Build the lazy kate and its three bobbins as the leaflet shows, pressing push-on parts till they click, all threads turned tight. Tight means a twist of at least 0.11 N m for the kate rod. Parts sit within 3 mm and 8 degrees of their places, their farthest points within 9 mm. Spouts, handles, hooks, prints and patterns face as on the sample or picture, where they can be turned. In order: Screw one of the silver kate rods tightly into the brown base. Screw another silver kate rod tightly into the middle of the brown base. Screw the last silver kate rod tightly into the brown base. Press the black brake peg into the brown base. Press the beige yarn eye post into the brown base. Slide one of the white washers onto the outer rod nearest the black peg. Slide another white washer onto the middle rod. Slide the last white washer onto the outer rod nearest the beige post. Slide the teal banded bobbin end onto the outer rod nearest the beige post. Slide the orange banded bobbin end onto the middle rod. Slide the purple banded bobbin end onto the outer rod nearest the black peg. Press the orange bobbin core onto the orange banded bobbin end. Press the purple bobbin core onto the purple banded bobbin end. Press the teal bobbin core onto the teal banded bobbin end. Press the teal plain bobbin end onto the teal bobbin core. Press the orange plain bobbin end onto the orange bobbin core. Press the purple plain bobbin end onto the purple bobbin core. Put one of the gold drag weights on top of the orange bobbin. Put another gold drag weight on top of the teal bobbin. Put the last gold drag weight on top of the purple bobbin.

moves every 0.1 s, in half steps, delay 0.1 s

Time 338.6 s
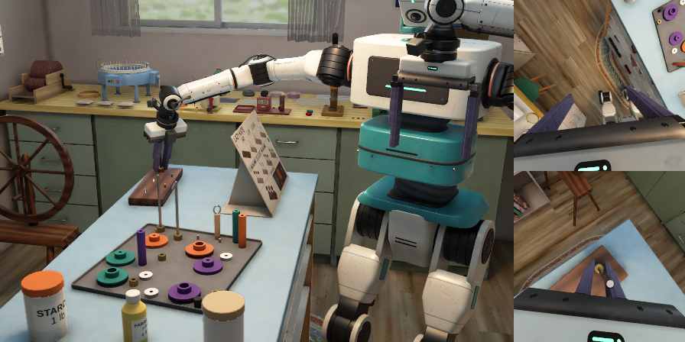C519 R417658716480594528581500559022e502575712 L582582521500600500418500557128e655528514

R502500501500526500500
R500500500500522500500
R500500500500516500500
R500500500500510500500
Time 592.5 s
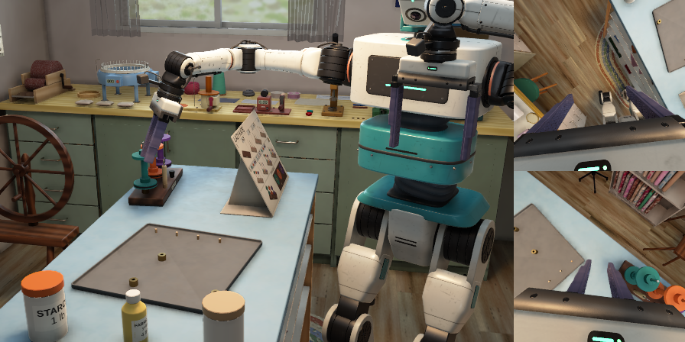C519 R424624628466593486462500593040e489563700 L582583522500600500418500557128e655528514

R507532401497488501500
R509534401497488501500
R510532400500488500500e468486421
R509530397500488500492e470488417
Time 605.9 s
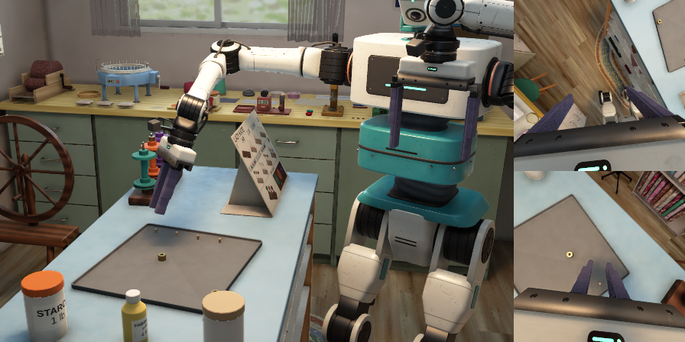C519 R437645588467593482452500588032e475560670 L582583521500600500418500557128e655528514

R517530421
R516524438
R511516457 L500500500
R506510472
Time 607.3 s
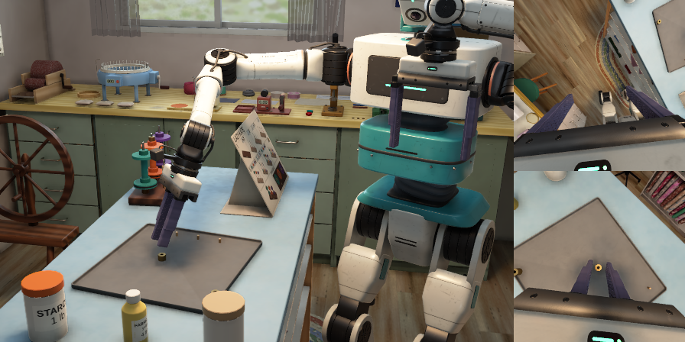C519 R442654566467593482452500587032e474563647 L582583521500600500418500557128e655528514

R499534497
R500528500
R500518500e501502492
R500512500
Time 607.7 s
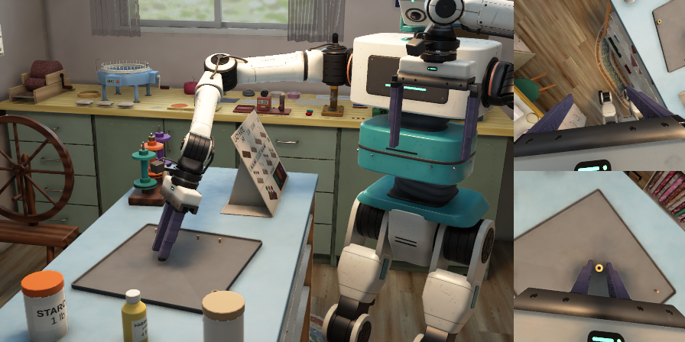C519 R442662566467593482452500587032e474566645 L582583521500600500418500557128e655528514

R500508500
hold
hold
R500500500500500500468
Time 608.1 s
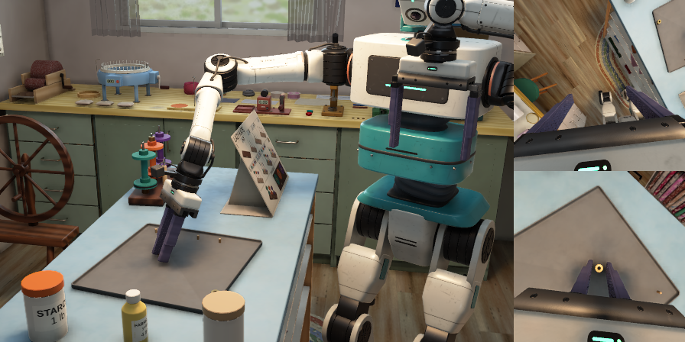C519 R442664566467593482451500587032e474567644 L582583521500600500418500557128e655528514

hold
hold
hold
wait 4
R502482501
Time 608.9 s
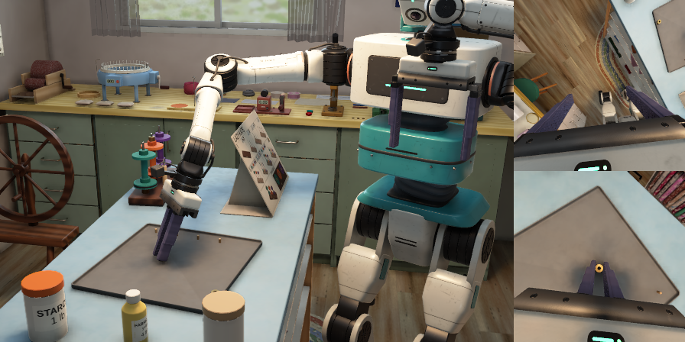C519 R442664566467593482451500587018e474567644 L582583521500600500418500557128e655528514

R501462504
R493440519
R488430540
R481436565
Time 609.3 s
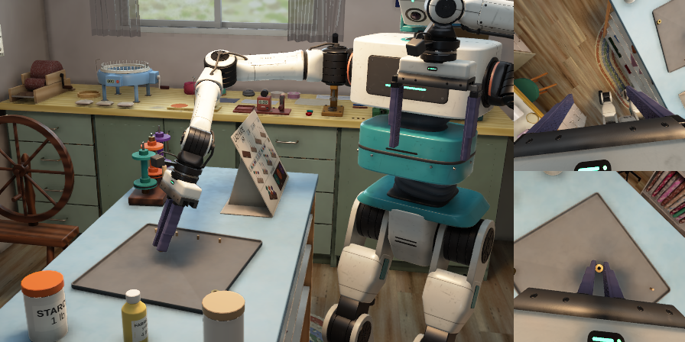C519 R442656568467593482452500587018e474563649 L582583521500600500418500557128e655528514

R475452582
R473460590
R474462593
R475464595
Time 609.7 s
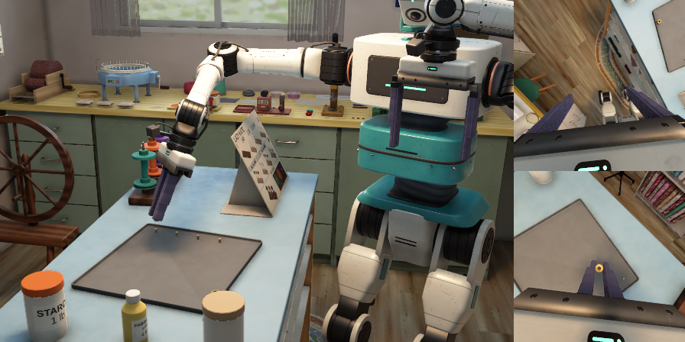C519 R437644585467593481451500587018e475560668 L582583521500600500418500557128e655528514

R473466594
R472464592
R472464592
R474462593
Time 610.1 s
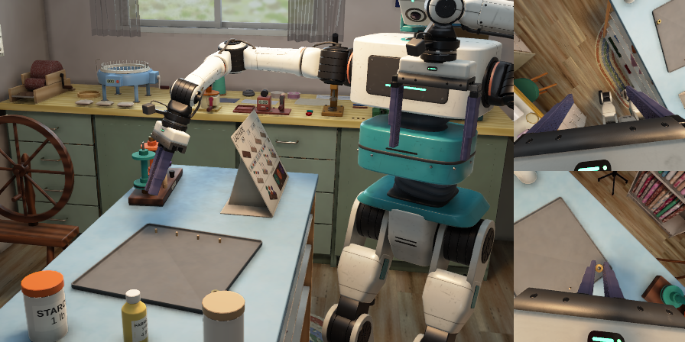C519 R431636606467593481451500587018e481561687 L582583521500600500418500557128e655528514

R474462593
R474460593
R474460591e538522543
R472462592
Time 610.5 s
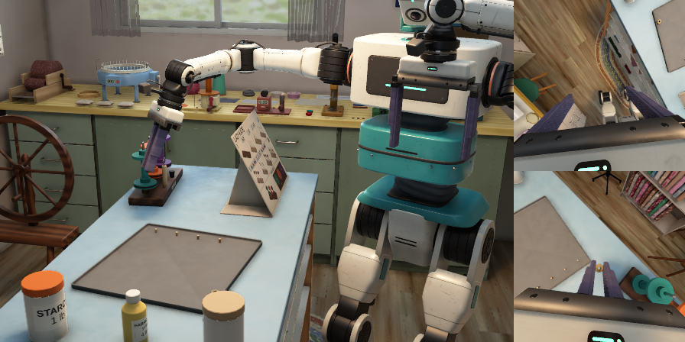C519 R425627627467593481451500587018e490564701 L582583521500600500418500557128e655528514

R472466592
R473468594
R472470592
R476476581
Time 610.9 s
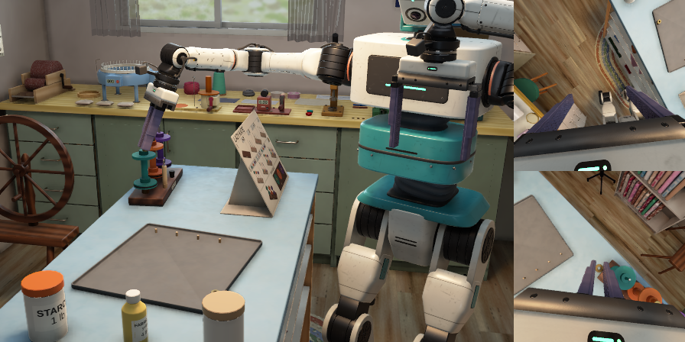C519 R419619648467593481451500587018e497568709 L582583521500600500418500557128e655528514

R481482565
R486490546e507510505
R492498529
R495504513
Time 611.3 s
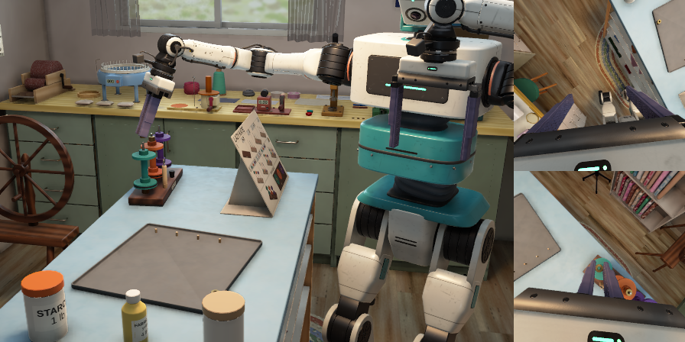C519 R415615663467593481451500587018e500570711 L582583521500600500418500557128e655528514

R498508506
hold
hold
hold
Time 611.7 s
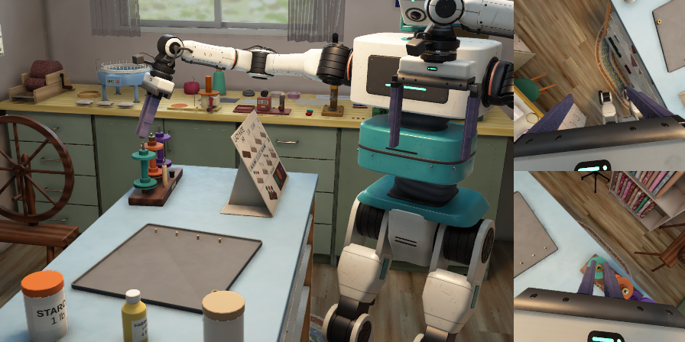C519 R414616665467593482451500587018e501570711 L582583521500600500418500557128e655528514

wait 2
R501510498
R501522498
R500526500
R500526500
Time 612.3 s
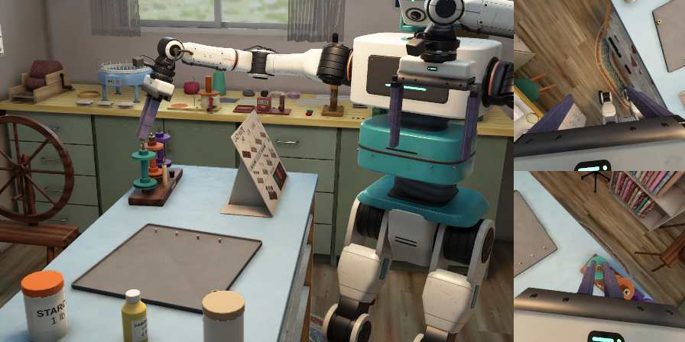C519 R414618664467593482452500587018e501570712 L582583521500600500418500557128e655528514

R500526500
R500522500
R500516500
R501508498500500500514
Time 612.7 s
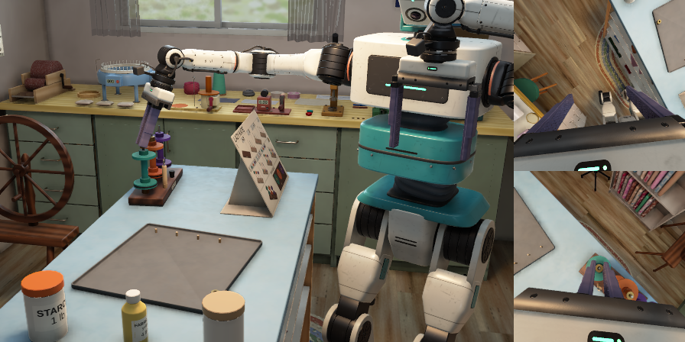C519 R414624665467593482452500587018e502570712 L582583521500600500418500557128e655528514

hold
R500500500
hold
R500500500
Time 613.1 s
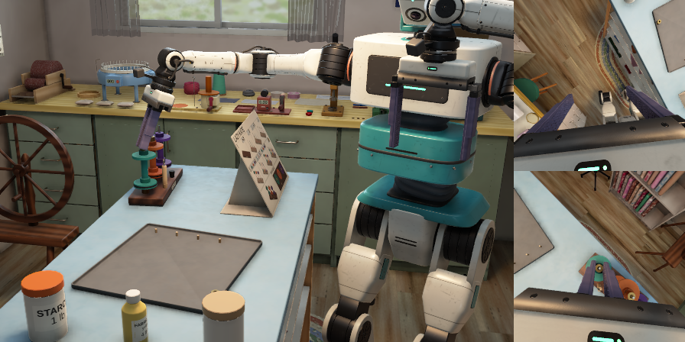C519 R414625664467593482452500587024e502570712 L582583521500600500418500557128e655528514

hold
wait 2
R501482498
R503464492
R514452473
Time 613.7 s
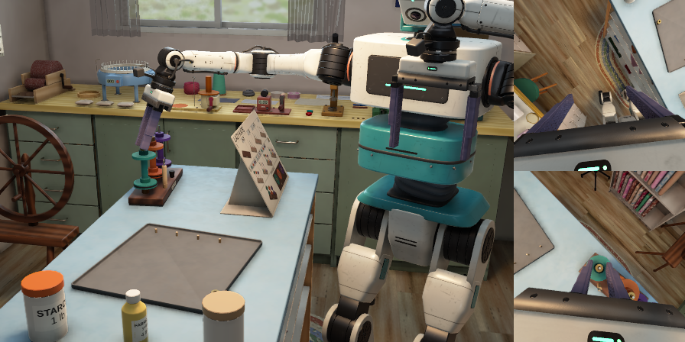C519 R414623664467593482452500587032e502570712 L582583521500600500418500557128e655528514

R524452449e487500489
R532476427
R539504412
R541520406
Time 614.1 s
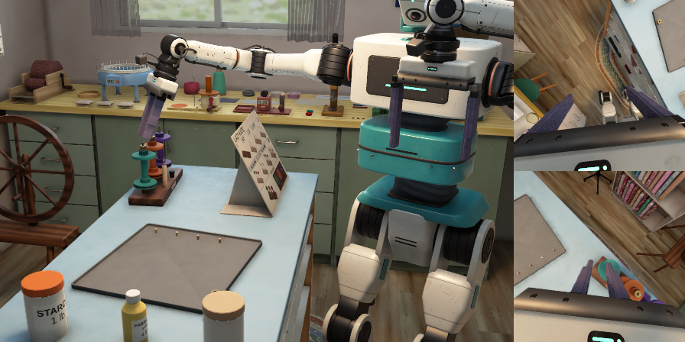C519 R419615654467593482452500588032e499569710 L582583521500600500418500557128e655528514

R541524408
R541528408
R541532408
R543532409
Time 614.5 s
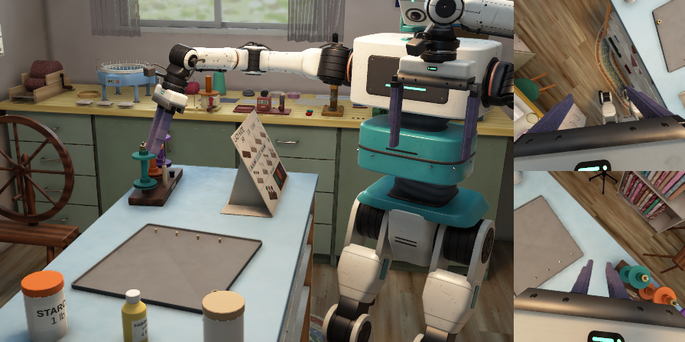C519 R428620633467593483452499588032e494566705 L582583521500600500418500557128e655528514

R542530411
R540530410
R541528408
R541526408
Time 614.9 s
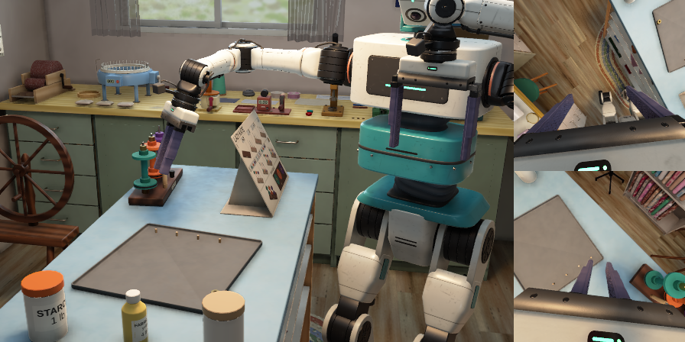C519 R437627613467593482452499588032e486562695 L582583521500600500418500557128e655528514

R541526408e465480424 Le498500499
R541528408
R541526408
R542528411
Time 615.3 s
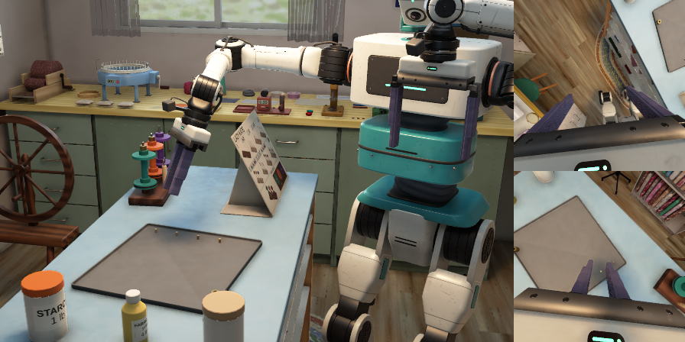C519 R446633592467593482452499588032e478558678 L582583521500600500418500557128e655528514

R541524408498500499494
R541526408
R541528408e497500401
R541526408e504500399
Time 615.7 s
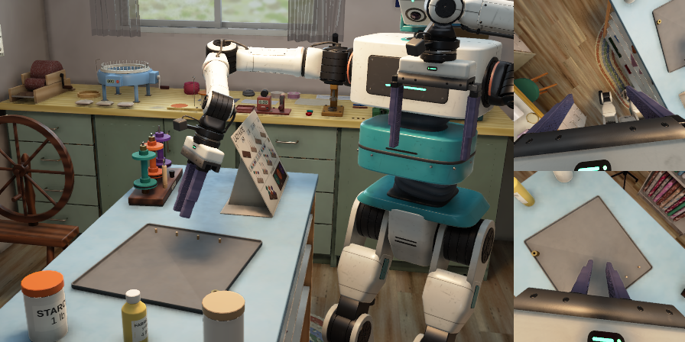C519 R456639572467593482452500588032e474558656 L582583521500600500418500557128e655528514

R541524408
R543526409
R541528408
R541526408
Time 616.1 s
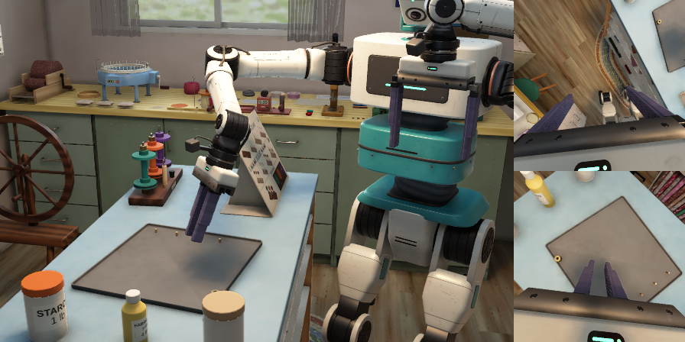C519 R465645551468593482452500588026e476560634 L582583521500600500418500557128e655528514

R539524412
R535522423
R528518438
R520512456
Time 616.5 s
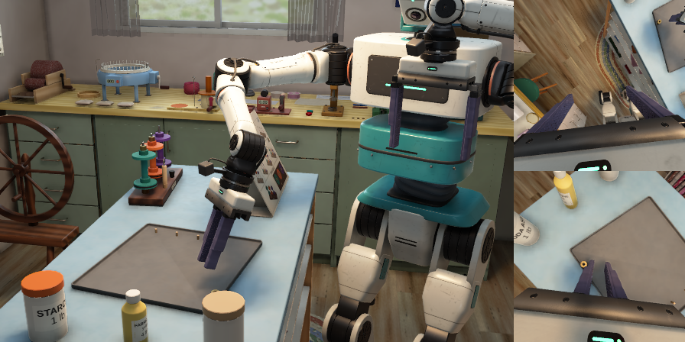C519 R474651532468593483452500588026e484565614 L582583521500600500418500557128e655528514

R513508470
R506506483
R503502491
R501500496
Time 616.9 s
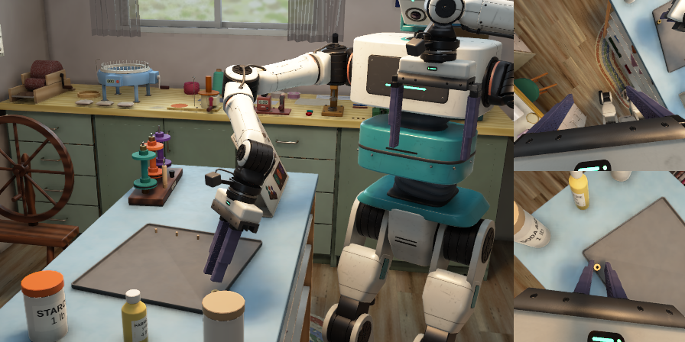C519 R477653524468593482452500588026e489568607 L582583521500600500418500557128e655528514

R501500498
hold
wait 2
R500518500
R498534499e506510494
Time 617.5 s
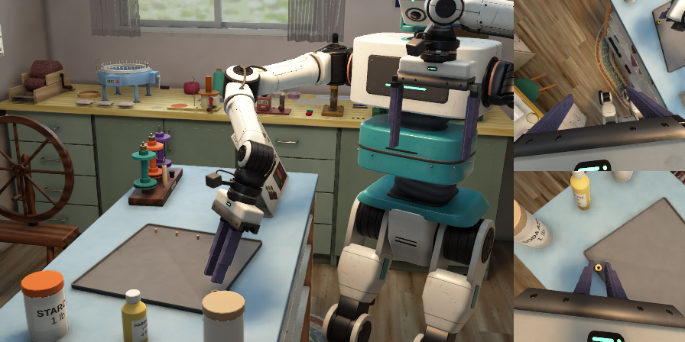C519 R478653524467593482452500588026e489568607 L582583521500600500418500557128e655528514

R498536499
R499526497
R500520500
R498512499
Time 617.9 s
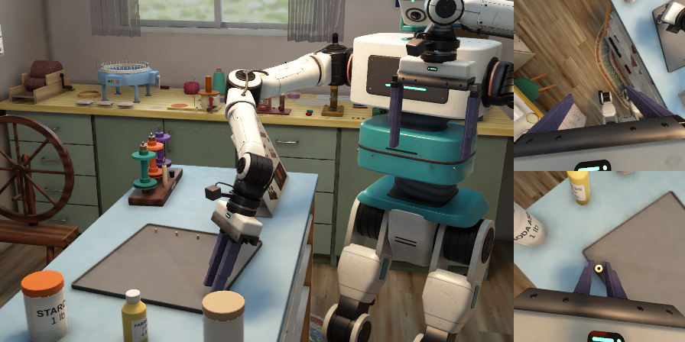C519 R477660524467593482452500588026e490571605 L582583521500600500418500557128e655528514

R499506497
hold
R502500501
R502500501500500500475
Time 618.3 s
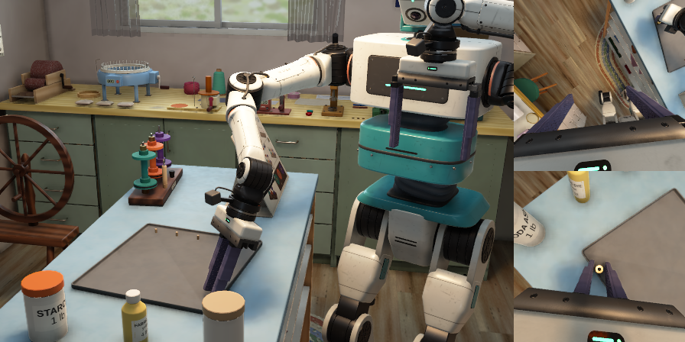C519 R477662523467593482452500588026e491572605 L582583521500600500418500557128e655528514

hold
hold
hold
R500500500
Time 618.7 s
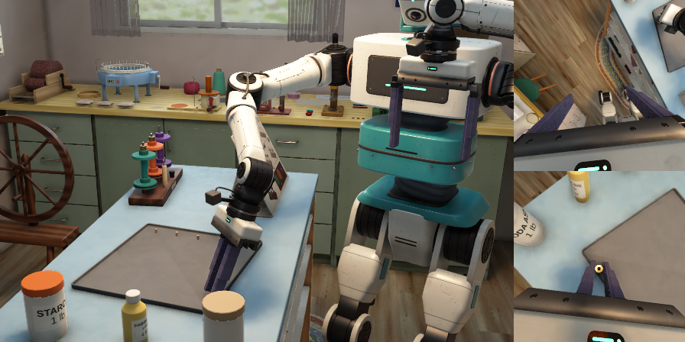C519 R477662523467593482452500588018e491572605 L582583521500600500418500557128e655528514

hold
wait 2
R499480502
R498458506
R491440526
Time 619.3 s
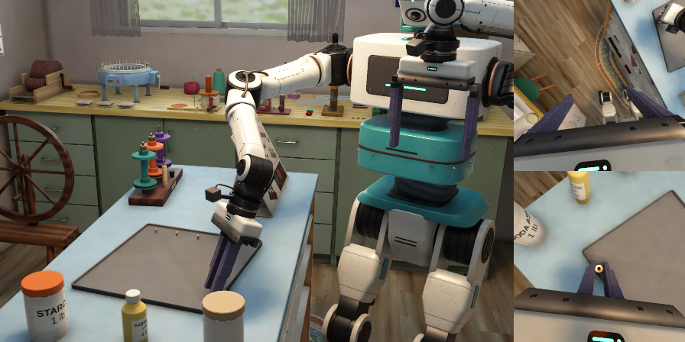C519 R477659524467593482452500587018e490571605 L582583521500600500418500557128e655528514

R483436553500502500500
R475450576500504500500
R469468593
R466478603503504499500
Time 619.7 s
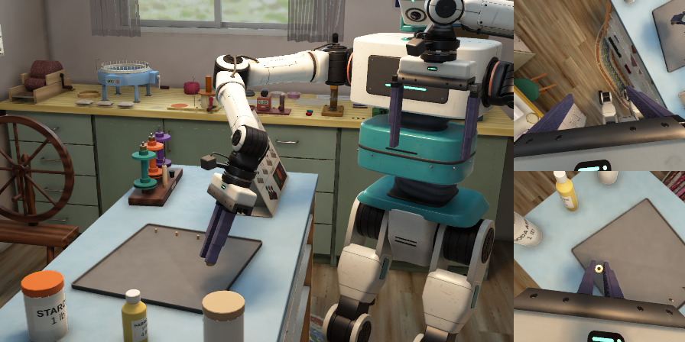C519 R473647537467592481453501588018e482563617 L582583521500600500418500557128e655528514

R467480605503506499500
R468482603e476480600
R466480603502504501500
R468482603502506501500
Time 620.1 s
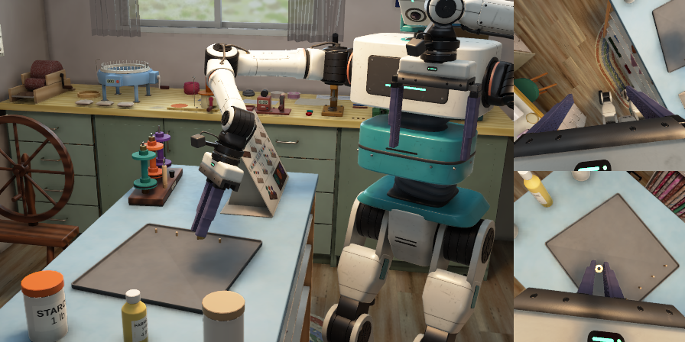C519 R466643560466593483455501590018e475558639 L582583521500600500418500557128e655528514

R468482603
R466480603501504498500
R466480603501506498500
R469480601
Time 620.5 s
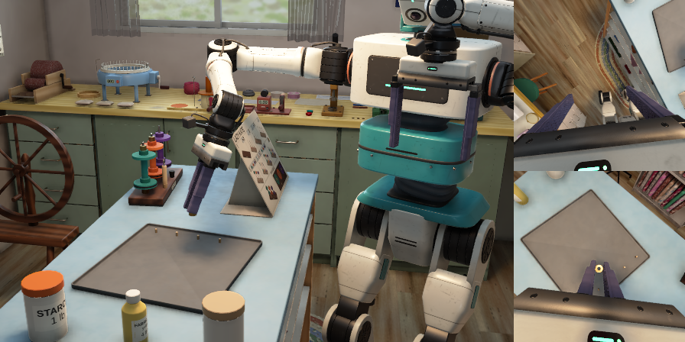C519 R458638583466593484459501591018e474558663 L582583521500600500418500557128e655528514

R469482601502504501500
R467480601502504501500
R466480603502504501500
R468480603500506500500
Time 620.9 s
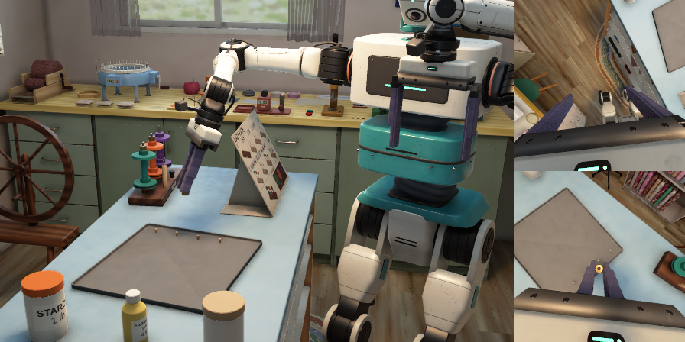C519 R451634605466593485461500592018e481561687 L582583521500600500418500557128e655528514

R469480601
R469480601502504501500e560530570
R467480601502506501500e559530561
R467482601e558524552
